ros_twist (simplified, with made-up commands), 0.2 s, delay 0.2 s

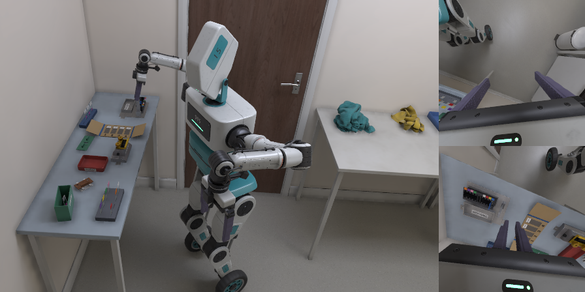R 183 -646 159, 20 -8 -98, 33 94 -1, 19. L 351 489 313, 0 0 -100, 0 100 0, 128. Base. Camera 837 1172 1262, -46 -66 -60, -85 52 7

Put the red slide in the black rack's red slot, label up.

right_twist: {linear: {x: 0.125, y: 0.216, z: 0.001}, angular: {x: 0.00, y: 0.00, z: 0.46}}
right_gripper: {position: 0.019}
left_twist: {linear: {x: 0.000, y: 0.000, z: 0.000}, angular: {x: 0.00, y: 0.00, z: 0.00}}
left_gripper: {position: 0.128}
cmd_vel: {linear: {x: 0.000, y: 0.000}, angular: {z: 0.00}}
